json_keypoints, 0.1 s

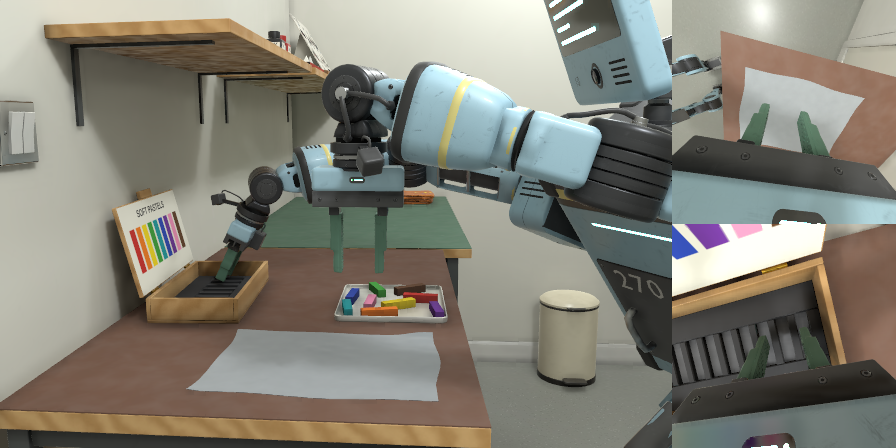R 690 -611 836, 40 -20 -89, -43 -90 1, 44. L 622 -7 975, 1 0 -100, 90 -44 1, 40. Base. Camera 912 722 1152, -33 -93 -16, -94 34 -2
{"right": {"points": [642.1, -587.1, 943.4, 704.0, -581.8, 835.9, 676.9, -639.4, 836.3]}, "left": {"points": [620.9, -7.1, 1095.0, 648.9, -20.8, 975.2, 594.7, 6.0, 974.8]}, "base": [0.0, 0.0, 0.000]}

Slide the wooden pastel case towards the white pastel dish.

{"right": {"points": [653.8, -548.9, 948.1, 709.8, -533.4, 836.2, 676.8, -603.7, 836.8]}, "left": {"points": [621.6, -6.7, 1094.9, 649.5, -20.5, 975.1, 595.3, 6.3, 974.6]}, "base": [0.1, 0.1, 0.000]}
